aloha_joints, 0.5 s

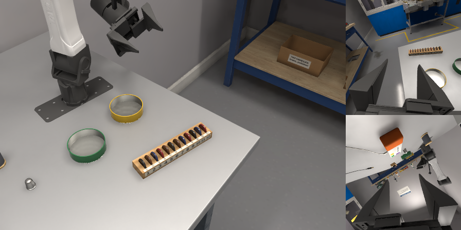R joints 18 -1 130 25 21 -42, 285 -73 98, -13 94 -33, -94 -1 35, 75. L joints -111 -1 137 85 25 20, 170 459 160, 95 6 -32, -8 -91 -40, 75. Camera 677 36 550, -50 51 -70, 70 71 2
[-1.940, -0.011, 2.397, 1.489, 0.442, 0.348, 1.00, 0.308, -0.014, 2.277, 0.435, 0.370, -0.725, 1.00]

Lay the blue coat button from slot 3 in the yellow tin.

[-1.886, 0.008, 2.379, 1.488, 0.446, 0.297, 0.55, 0.307, -0.014, 2.277, 0.435, 0.370, -0.725, 1.00]
